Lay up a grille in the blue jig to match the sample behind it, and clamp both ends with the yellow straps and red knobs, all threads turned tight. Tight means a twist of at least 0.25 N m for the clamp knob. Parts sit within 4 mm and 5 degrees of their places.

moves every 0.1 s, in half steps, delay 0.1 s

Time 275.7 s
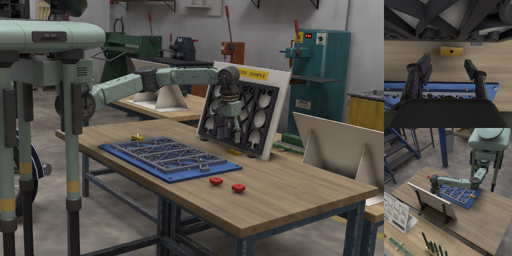C512 R545612721509599506559500419074e458562753

R502512502
hold
hold
hold
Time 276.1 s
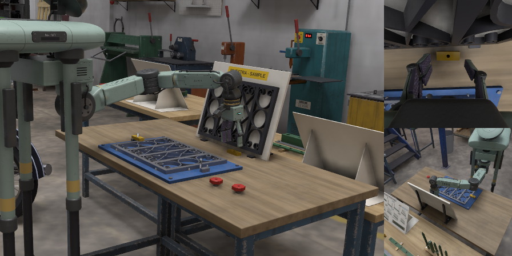C512 R546614721510599507556500417074e458563753

hold
R503510503
R505520505
R505528503
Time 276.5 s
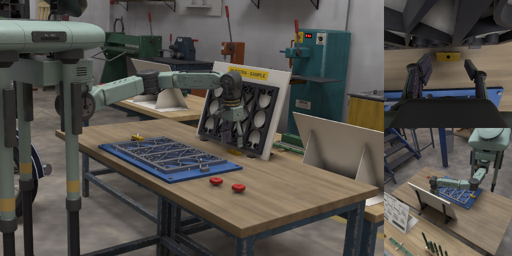C512 R547616721510599507556500417074e458564754

R504530501
R502530500
R500524500
R500514500
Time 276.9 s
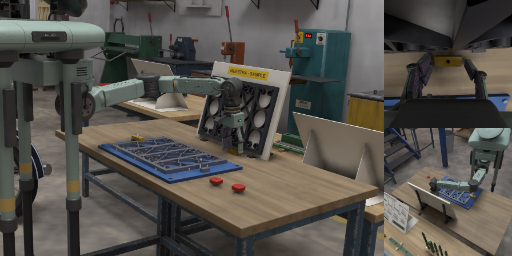C512 R547622722510599507556500417074e459567754

R500506500e500498500
Re498494500
hold
hold
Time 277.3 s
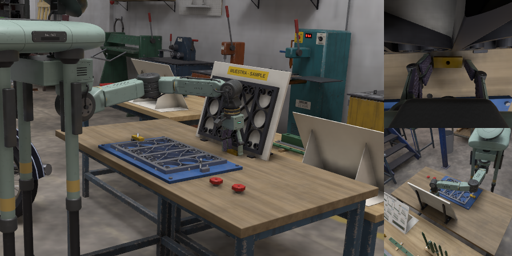C512 R547623722510599507556500417074e459567754

R500500500498500500460
R500500500498500500460
R500502502500500500460
R500500500500500500460
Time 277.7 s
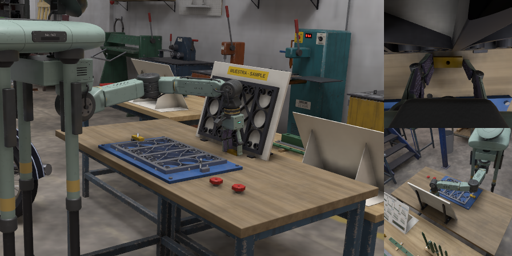C512 R547623722510599507556500417062e458567754

R500500500500500500490
R500500500500500500490
R500500500500500500490
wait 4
R500482500
